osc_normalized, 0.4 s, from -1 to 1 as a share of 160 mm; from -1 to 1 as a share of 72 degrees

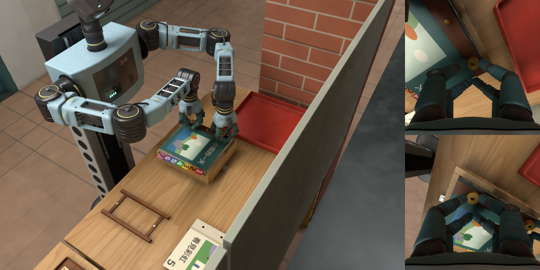R 338 121 92, 0 -1 -100, 88 48 0, 15, tips 19 -15 130, 19 16 131, -19 6 127, -19 -6 128. L 485 126 92, 0 -1 -100, 54 84 -1, 15, tips 19 17 130, 19 -15 131, -19 -5 128, -19 7 128. Base. Camera 955 -671 1048, -41 57 -71, 84 54 -5

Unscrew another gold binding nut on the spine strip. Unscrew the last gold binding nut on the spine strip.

[0.043, 0.069, 0.005, 0.000, -0.003, 0.541, 0.99, 0.000, 0.000, 0.000, 0.000, 0.000, 0.000, 0.000, 0.000, 0.000, 0.000, 0.000, 0.000, 0.006, 0.081, 0.005, 0.001, 0.004, 0.543, 0.99, 0.000, 0.000, 0.000, 0.000, 0.000, 0.000, 0.000, 0.000, 0.000, 0.000, 0.000, 0.000, 0.000, 0.000, 0.000]
